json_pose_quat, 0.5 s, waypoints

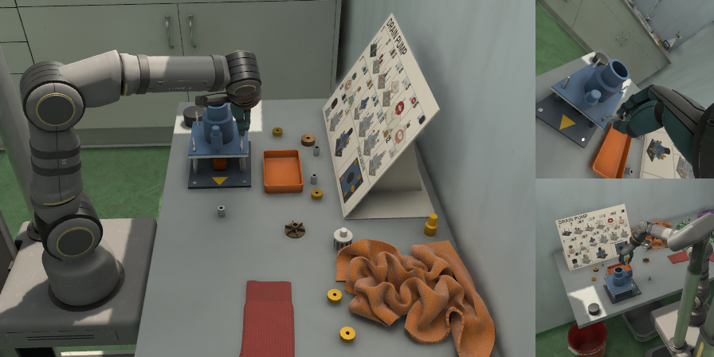R 376 233 139, 0 0 -100, 6 100 0, 7, tips 13 30 104, 18 51 105, 3 49 104. Base. Camera 410 -754 809, 1 77 -63, 100 -3 -1
{"arm": {"position": [0.376, 0.233, 0.139], "rotation": [0.001, 0.030, 1.000, -0.001], "gripper": 0.007, "thumb": [0.013, 0.030, 0.104], "index": [0.018, 0.051, 0.105], "middle": [0.003, 0.049, 0.104]}, "base": [0.000, 0.000, 0.000]}

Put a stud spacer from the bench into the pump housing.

{"arm": {"position": [0.374, 0.250, 0.138], "rotation": [0.000, 0.083, 0.997, 0.000], "gripper": 0.000, "thumb": [0.015, 0.038, 0.102], "index": [0.018, 0.044, 0.102], "middle": [0.003, 0.048, 0.104]}}
